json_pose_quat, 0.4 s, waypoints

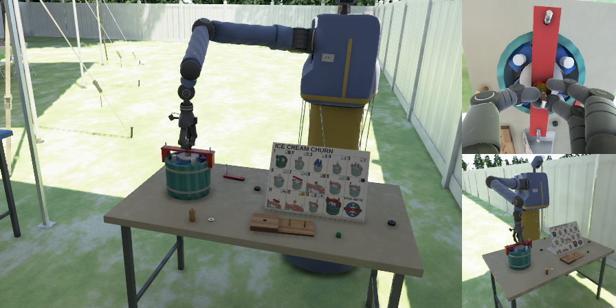R 828 -576 221, 0 -1 -100, -100 -7 0, 0, tips 0 -10 151, 15 22 161, -15 -2 153. Base. Camera 2351 189 822, -88 -32 -35, -34 94 1
{"arm": {"position": [0.828, -0.576, 0.221], "rotation": [0.005, 0.732, -0.681, 0.004], "gripper": 0.000, "thumb": [0.000, -0.010, 0.151], "index": [0.015, 0.022, 0.161], "middle": [-0.015, -0.002, 0.153]}, "base": [0.000, 0.000, 0.000]}

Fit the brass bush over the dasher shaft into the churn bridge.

{"arm": {"position": [0.824, -0.575, 0.196], "rotation": [0.005, 0.732, -0.681, 0.000], "thumb": [0.000, 0.000, 0.149], "index": [0.015, 0.002, 0.152], "middle": [-0.015, -0.005, 0.153]}, "base": [0.000, 0.000, -0.001]}
